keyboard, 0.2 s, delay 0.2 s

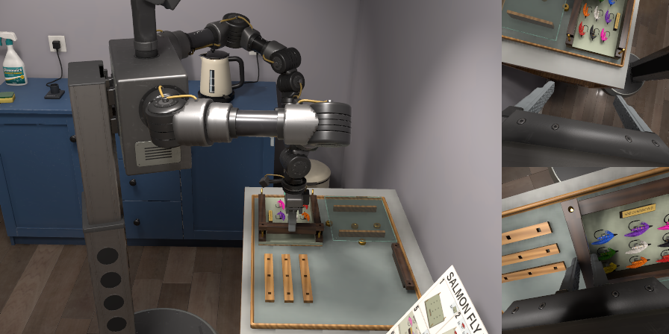R 134 954 1385, 0 100 0, 1 0 100, 21. L 147 877 1767, 0 90 -44, -100 0 0, 110. Base. Camera 1850, 1 48 88, 100 -1 0

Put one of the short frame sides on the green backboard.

R> f2 s1 x21
